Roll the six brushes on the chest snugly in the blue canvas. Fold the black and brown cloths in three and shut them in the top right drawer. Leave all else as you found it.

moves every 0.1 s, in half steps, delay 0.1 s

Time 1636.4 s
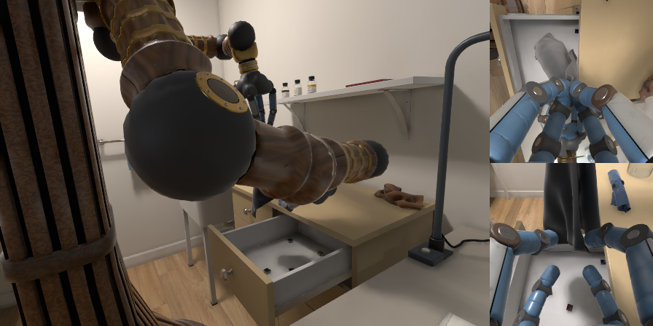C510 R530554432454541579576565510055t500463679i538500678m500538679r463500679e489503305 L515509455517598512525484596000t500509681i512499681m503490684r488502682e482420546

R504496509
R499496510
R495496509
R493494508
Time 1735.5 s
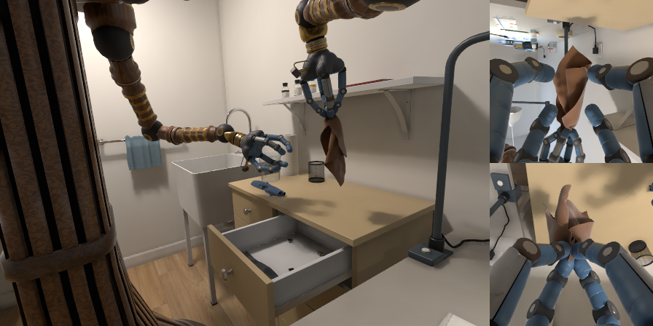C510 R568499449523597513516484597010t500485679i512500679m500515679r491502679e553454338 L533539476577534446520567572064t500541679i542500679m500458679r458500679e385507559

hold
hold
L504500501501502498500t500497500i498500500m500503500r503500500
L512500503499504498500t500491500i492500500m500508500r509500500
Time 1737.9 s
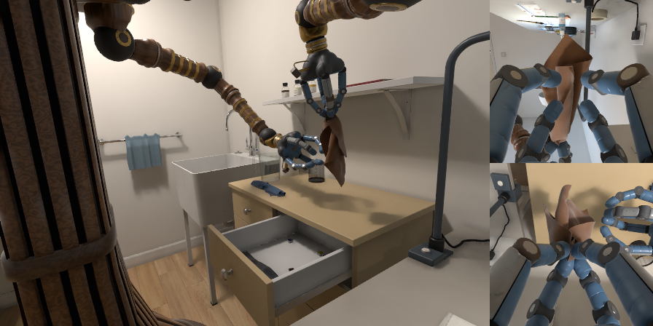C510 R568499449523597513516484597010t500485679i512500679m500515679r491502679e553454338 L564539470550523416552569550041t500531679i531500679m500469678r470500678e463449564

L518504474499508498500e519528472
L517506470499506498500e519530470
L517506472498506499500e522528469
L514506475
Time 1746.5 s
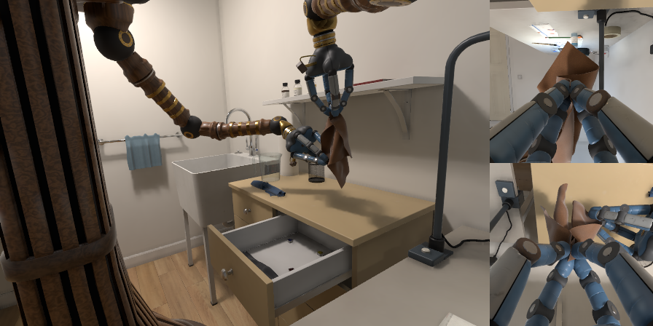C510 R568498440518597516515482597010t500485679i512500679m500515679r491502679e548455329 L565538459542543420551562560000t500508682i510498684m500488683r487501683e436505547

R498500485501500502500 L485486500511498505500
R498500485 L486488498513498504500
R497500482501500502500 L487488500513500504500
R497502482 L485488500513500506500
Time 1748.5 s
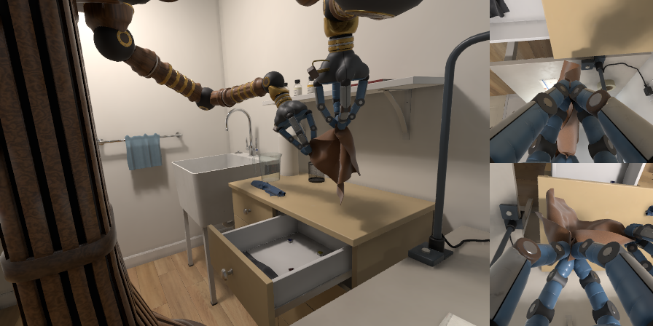C510 R567507423507598520516479596010t500485679i512500679m500515679r491502679e534464312 L552527458531585458536530588000t500508682i510498684m500488683r487501683e455471561

R490514491499500502500 L484486497517498507500
R490516491498500501500 L484488497517498507500
R490514493499502502500 L484486497517498507500
R489514495503506505500 L482486497517498507500
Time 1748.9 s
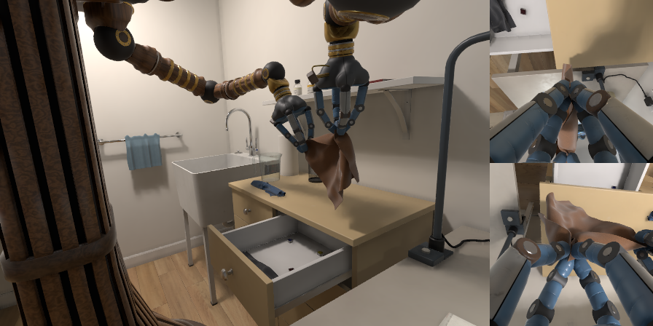C510 R565511421505598520517479596010t500485679i512500679m500515679r491502679e531466310 L548525458527592471532520593000t500508682i511497684m500488683r487501683e462464559

R490516493506512508500 L482486497517496507500
R488518492509518511500 L484486497519496508500
R488518492511520514500 L484486497519498508500
R488518497510522515500 L485488495519498508500
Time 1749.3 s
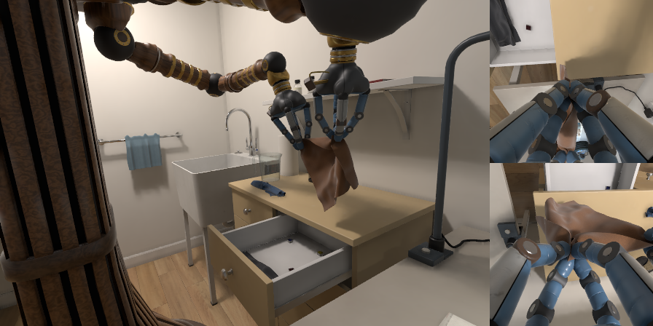C510 R563516419499596526532475591010t500485679i512500679m500515679r492502679e525473308 L545522458523596484529509595000t500508682i511497684m501488683r487501683e469456556

R488516497510522515500 L482488497517498507500
R488516499512520516500 L484488497517496507500
R486518498512520516500 L484488497519496508500
R485518500509522517500 L484488497516498509500
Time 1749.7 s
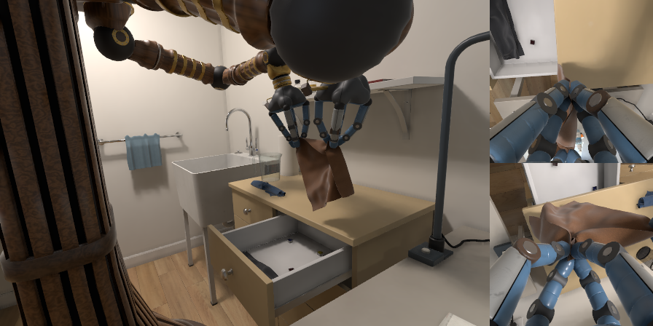C510 R560519419493594534547473584010t500485679i512500679m500515679r492502678e518481306 L542520458518598496527499596000t500508682i511497684m501488683r487501683e476450550

R485518500508522517500 L482488497514498508500
R485518502508520517500e477528501 L484488499
R485518502509520519500e477526501 L483488501504500501500
R484518506509520519500 L480488503
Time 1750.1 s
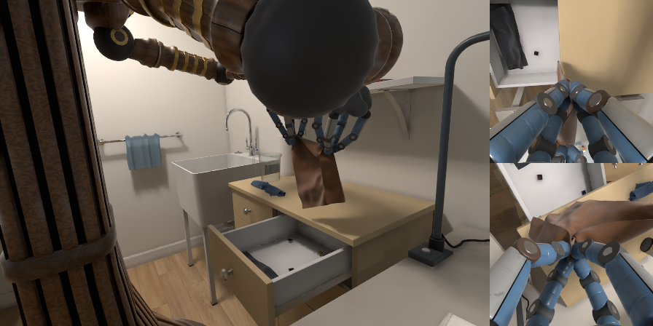C510 R557524419485589543566477572010t500485679i512500679m500515679r492502678e512488306 L539518457515599503526493596000t500508682i511497684m501488683r487501683e479446547

R484518506507520519500 L481488501
R482518505507518519500 L484490499
R482516503507518519500 L485490500502498501500
R484516506505518520500 L483488501
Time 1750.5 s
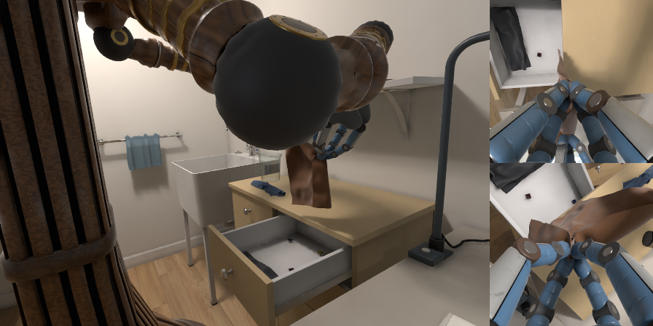C510 R554528421479584550578484560010t500485679i512500679m500515679r492502678e505494307 L535516457514599504525493596000t500508682i511497684m501488683r487501683e479445548

R483516508505518520500 L483488501
R481516509505518520500 L483488501
R481516509505518520500 L483488501
R480514511505516520500 L484488499501500502500
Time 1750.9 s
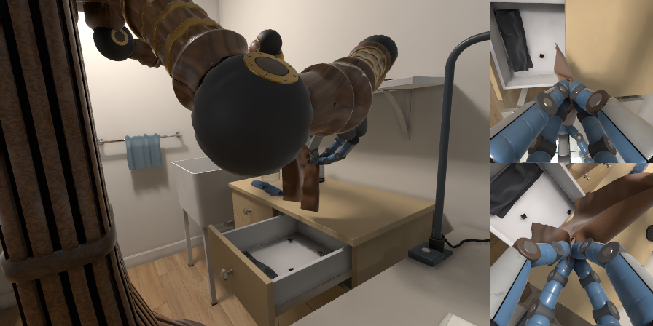C510 R551531422474579555586494550010t500485679i512500679m500515679r492502678e500500309 L533514458515599504525492596000t500508682i511497684m501488683r487501683e478444549

R480514511505516520500 L484490499
R482514511505516520500 L485490500
R483512509503514518500 L485492500
R488504505501508511500 L489494501
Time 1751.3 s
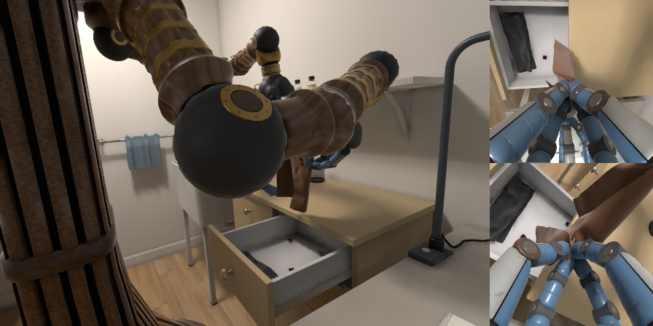C510 R547535425469573561592507539010t500485679i512500679m500515679r492502678e495505311 L530512457513599504525492596000t500508682i511497684m501488683r487501683e478443549

R495500503
hold
R498498501
hold
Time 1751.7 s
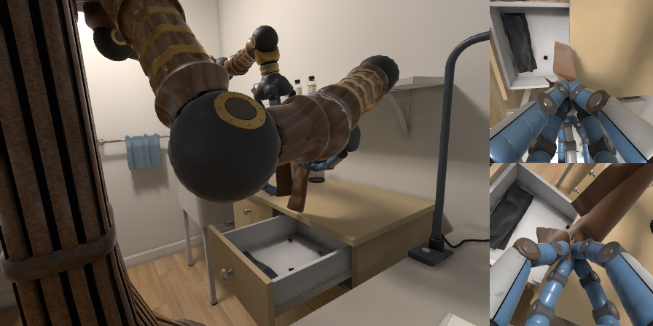C510 R547535425469573561592507538010t500485679i512500679m500515679r492502678e495506312 L530512457513599505525492596000t500508682i511497684m501488683r487501683e478443549

R491502504503504505500 L494496500
R485508510502510513500 L487492500
R481510513503514520500 L484490499502500501500
R480510513503514520500e487514509 L485490500
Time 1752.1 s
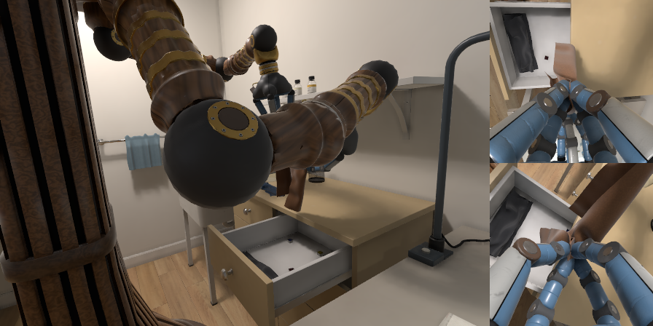C510 R544536427466568565593517531010t500485679i512500679m500515679r492502678e492509313 L528510457513599505525492596000t500508682i511497684m501488683r487501683e478442550

R480510513503512520500 L487490500
R482510511503512520500 L485490502
R481510513503512520500 L485490502
R479508515501510519500 L485490500
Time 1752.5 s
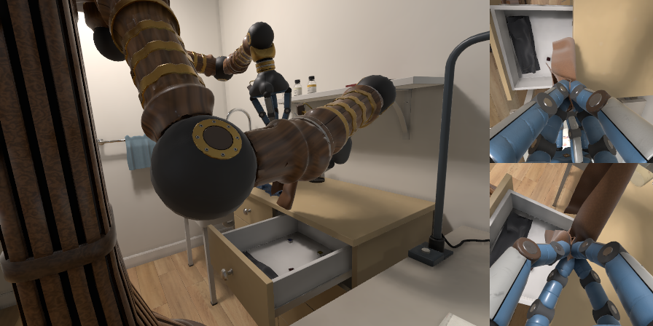C510 R541538430463562569593528524011t500485679i512500679m500515679r492502678e487512315 L525509457513599505526491596000t500508682i511497684m501488683r487501683e478442550

R481506513501510519500 L487490500502500501500
R481506513501510517500 L487492500
R481506513501508517500 L487492500
R481506513501508517500 L487492500
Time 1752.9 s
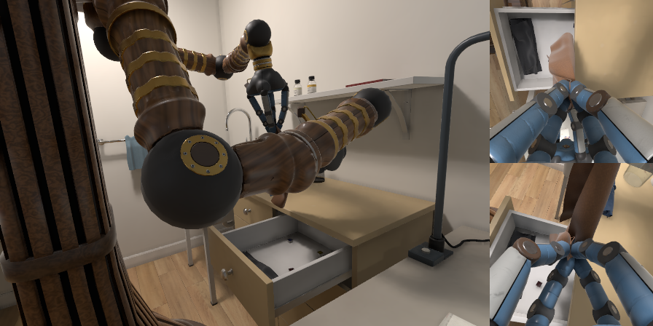C510 R537540433460556572589541518011t500484679i512499679m500515679r492502678e484515318 L523507457513599506526491596000t500508682i511497684m501488683r487501683e478441550

R483504514501508517500 L487492500
R483504514501508517500 L487492500
R484504512500508515500 L489492501
R484504512500506515500 L489492501502500501500
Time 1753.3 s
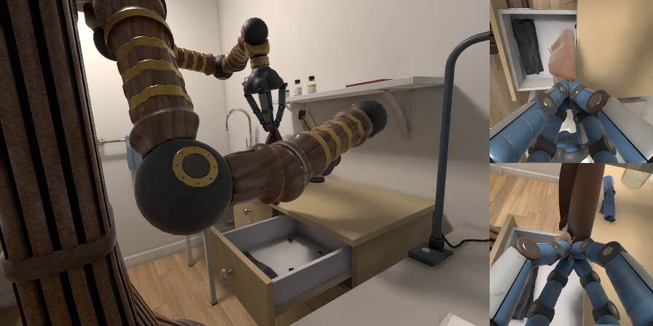C510 R533541436457550576584553512011t500484679i512499679m501515679r492502678e481518320 L521506457513599506525491596000t500508682i511497684m501488684r487501683e478440551

R484502512500506515500 L487492500
R485502510500506515500 L489492501
R485502510500504513500e499500502 L489492501
R486502511501504511500e506494493 L489494501
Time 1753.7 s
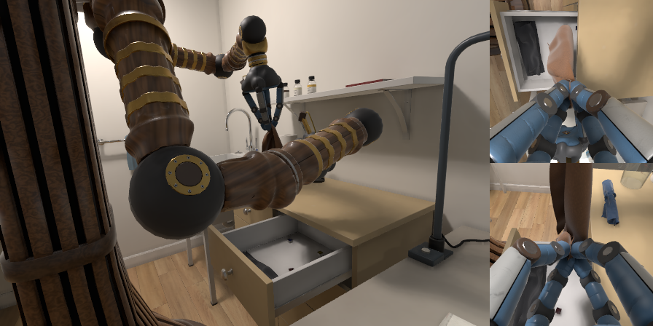C510 R530542439455545577578562510011t500484679i512499679m501514679r492502678e479519321 L519504457513599507526490596000t500508682i511497684m501488684r487501683e478439551

R490500507500504508500e506494493
R495500503 L496496501
hold
hold
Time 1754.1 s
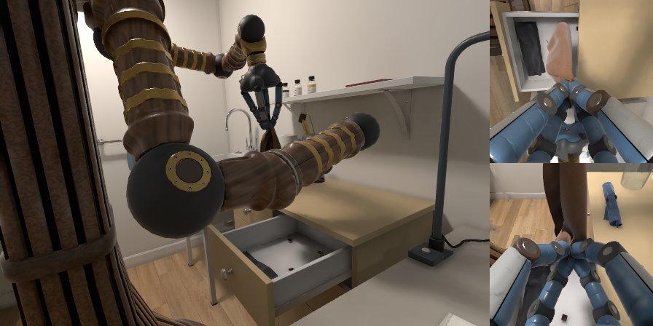C510 R530542439455544578577564508011t500484679i512499679m501514679r492502678e479518320 L519504457512599507526490596000t500508682i511497684m501488684r487501683e478439551

hold
hold
hold
hold
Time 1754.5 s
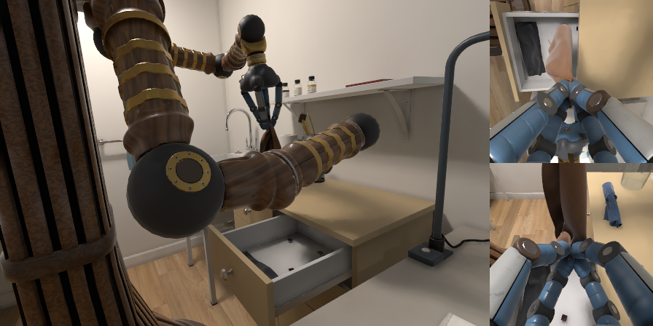C510 R530542439455544578577564508011t500484679i512499679m501514679r492502678e479518320 L519504457512599507526490596000t500508682i511497684m501488684r487501683e478439551

hold
hold
Rt500513493i482501489m499481489r516498490
Rt500503496i494501494m499493494r503498495
Rt500487499i514501498m499512498r482498500
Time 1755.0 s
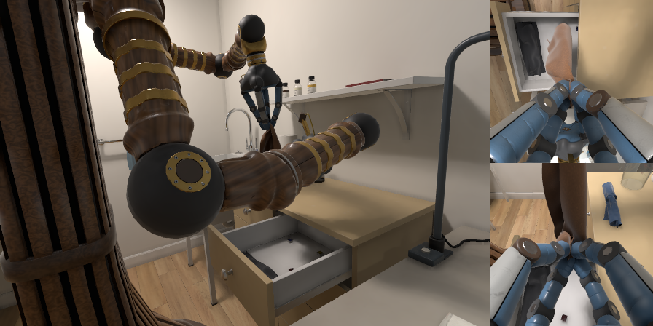C510 R530542439455544578577564508012t500483678i513499678m501514678r491502677e479518320 L519504457512599507526490596000t500508682i511497684m501488684r487501683e478439551

Rt500480499i526501500m499524500r476498500
Rt500476501i528501501m500526502r468499502
Rt500486501m500517502r479499502
Ri508500501
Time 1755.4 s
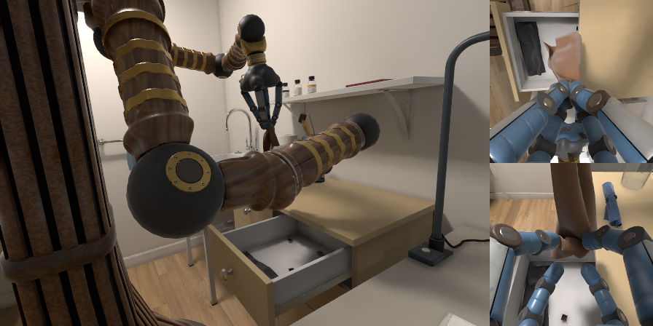C510 R530542439455544578577564508059t500460679i540500678m500539679r461500679e479518320 L519504457512599507526490596000t500508682i511497684m501488684r487501683e478439551

Ri501500501r497500501
Rt500501500
Rt500501500
hold
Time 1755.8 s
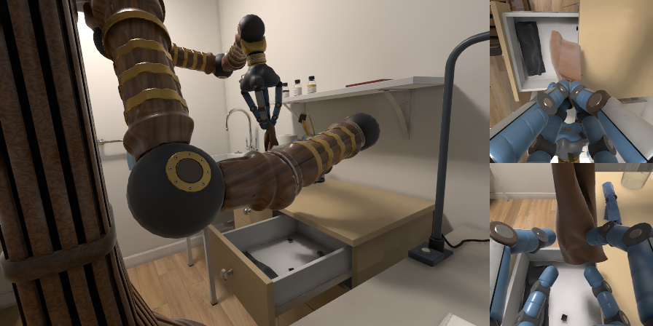C510 R530542439455544578577564508060t500460679i540500679m500540679r460500679e479518320 L519504457512599507526490596000t500508682i511497684m501488684r487501683e478439551

hold
R498498499
R500496494e511490491
R503494490e516482480
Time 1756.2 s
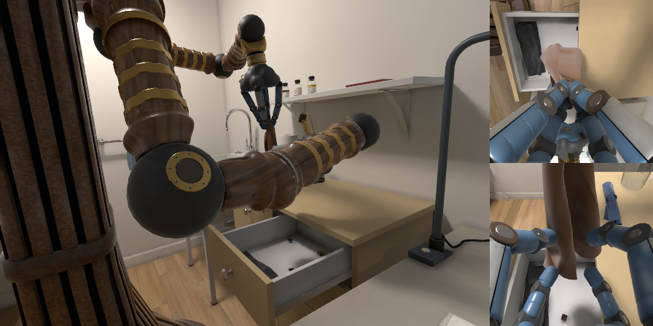C510 R530542439455544578577564508060t500460679i540500679m500540679r460500679e480517319 L519504457512599507526490596000t500508682i511497684m501488684r487501683e478439551

R507494483e519478478
R509494478e517480478
R511496476e511484482
R511496476
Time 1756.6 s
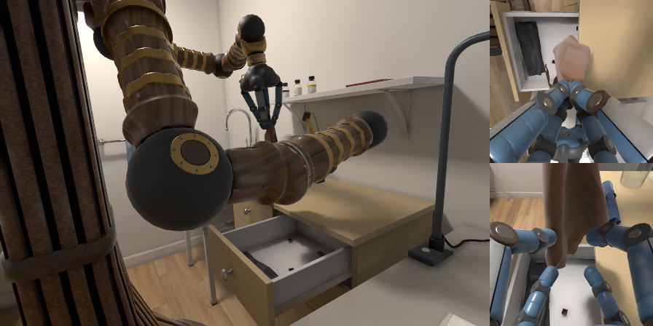C510 R533541434455544578577564508060t500460679i540500679m500540679r460500679e483513314 L519504457512599507526490596000t500508682i511497684m501488684r487501683e478439551

R511496476
R511500476
R511504478
R511508478
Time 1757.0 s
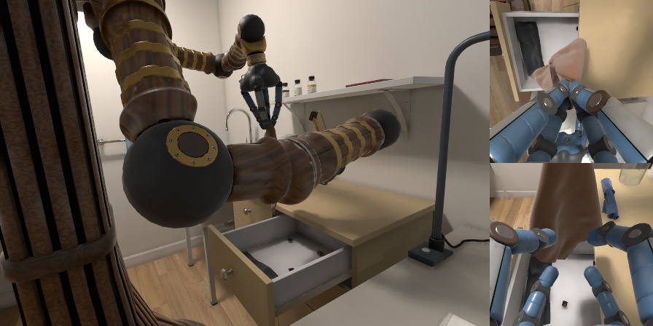C510 R536541428455544578577564508060t500460679i540500679m500540679r460500679e483512312 L519504457512599507526490596000t500508682i511497684m501488684r487501683e478439551

R508514479
R508518481
R507520483
R506520487
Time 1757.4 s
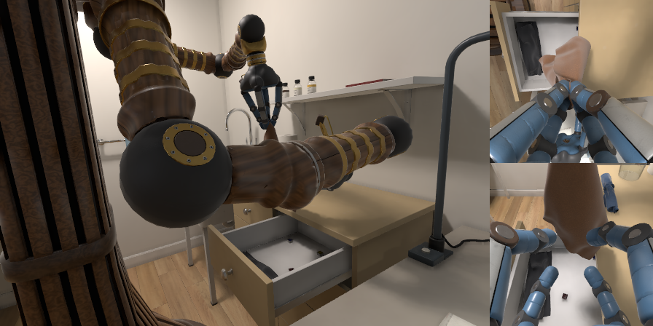C510 R538545424455543578577564508060t500460679i540500679m500540679r460500679e482512312 L519504457512599507526490596000t500508682i511497684m501488684r487501683e478439551

R503518490
R502512494
hold
R498500499
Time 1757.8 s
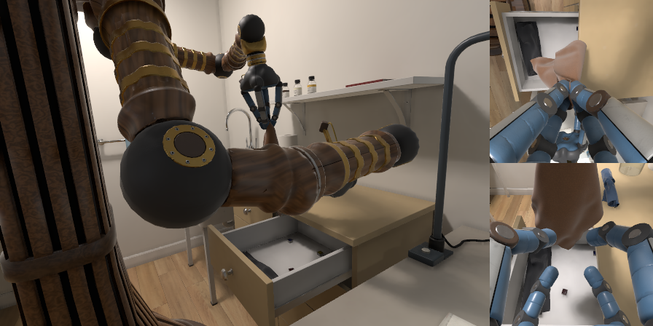C510 R539548423455543578576564508060t500460679i540500679m500540679r460500679e482512312 L519504457512599507526490596000t500508682i511497684m501488684r487501683e478439551

hold
hold
hold
hold
